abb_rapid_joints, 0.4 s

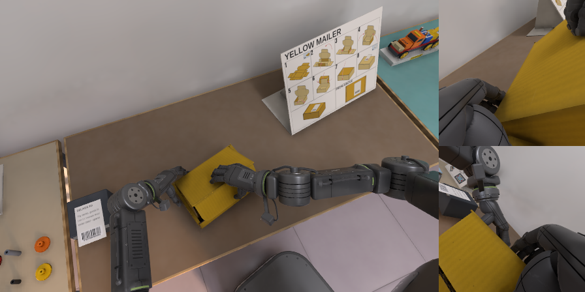R joints 26 29 -57 120 6 -57 50, 467 12 141, 25 30 -92, 86 37 35, 65, tips 13 0 104, 17 79 105, 3 77 106, -10 77 102, -23 77 91. L joints 43 25 -45 64 83 -63 -27, 563 103 66, -31 -29 -91, -68 73 0, 81, tips 13 9 103, 16 -92 103, 4 -89 105, -10 -89 102, -23 -87 86. Torso joints 773. Base. Camera 296 134 793, 39 -25 -89, -59 -81 -3
T_ROB_R: MoveAbsJ [26.3,29.4,-56.9,119.6,5.7,-57.2,49.8], vmax, fine, tool0;
T_ROB_R: g_MoveTo 64.9;
T_ROB_R: Set_thumb [13.4,0.2,104.3];
T_ROB_R: Set_index [17.1,78.6,105.5];
T_ROB_R: Set_middle [3.5,76.7,105.6];
T_ROB_R: Set_ring [-10.0,76.6,101.9];
T_ROB_R: Set_little [-23.0,76.7,91.1];
T_ROB_L: MoveAbsJ [43.1,25.3,-44.6,63.6,83.2,-63.3,-26.6], vmax, fine, tool0;
T_ROB_L: g_MoveTo 80.6;
T_ROB_L: Set_thumb [12.8,9.3,103.4];
T_ROB_L: Set_index [15.9,-92.3,102.8];
T_ROB_L: Set_middle [3.5,-88.6,105.4];
T_ROB_L: Set_ring [-10.5,-89.0,102.4];
T_ROB_L: Set_little [-23.3,-86.8,86.4];
Set_torso [772.8];
Set_base [0.0,0.0,0.0];

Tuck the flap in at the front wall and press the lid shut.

T_ROB_R: MoveAbsJ [30.9,27.4,-59.3,113.1,14.3,-61.2,48.2], vmax, fine, tool0;
T_ROB_R: g_MoveTo 43.5;
T_ROB_R: Set_thumb [12.4,10.2,104.3];
T_ROB_R: Set_index [17.1,71.6,105.4];
T_ROB_R: Set_middle [3.5,73.7,104.6];
T_ROB_R: Set_ring [-10.0,70.6,101.9];
T_ROB_R: Set_little [-23.0,71.7,92.1];
T_ROB_L: MoveAbsJ [42.8,25.4,-44.7,63.9,83.1,-63.2,-26.6], vmax, fine, tool0;
T_ROB_L: Set_thumb [12.9,9.4,103.3];
T_ROB_L: Set_index [19.0,-84.7,105.7];
T_ROB_L: Set_middle [3.5,-88.8,105.3];
T_ROB_L: Set_ring [-10.9,-88.6,102.2];
T_ROB_L: Set_little [-23.3,-87.0,86.5];
Set_base [-0.1,-0.1,0.0];
